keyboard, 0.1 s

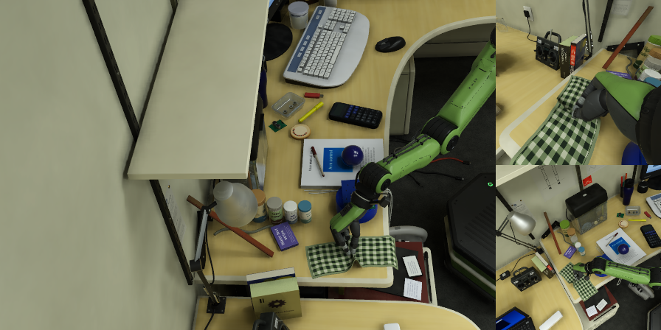R 111 1436 951, 9 90 -43, -98 2 -17, 0, tips 14 38 125, 17 50 125, 6 45 63, -10 43 56. Camera 1452, -9 74 67, 99 12 0

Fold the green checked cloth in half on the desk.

-
